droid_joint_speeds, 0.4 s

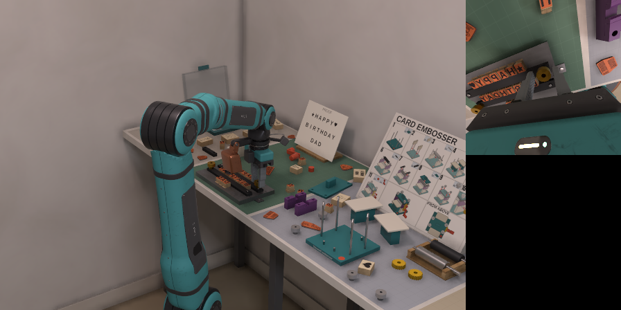R joints -7 -14 124 0 69 -144, 493 57 851, 0 0 -100, -48 -88 0, 36. Camera -1311 -1061 1904, 75 51 -41, 56 -83 0

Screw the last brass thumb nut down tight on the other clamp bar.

[0.01, 0.00, 0.00, 0.01, -0.01, -0.52, 1.00]
